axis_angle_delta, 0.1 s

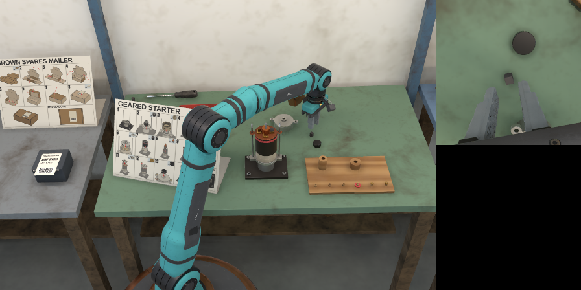R 373 -687 69, 0 0 -100, -47 88 0, 26. Base. Camera -961 81 1391, 71 -20 -68, -33 -94 -7

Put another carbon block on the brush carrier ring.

position: 0.0 0.0 -1.3; rotation: 0.22 -0.06 0.97 0.1
base: 0.0 0.0 0.0
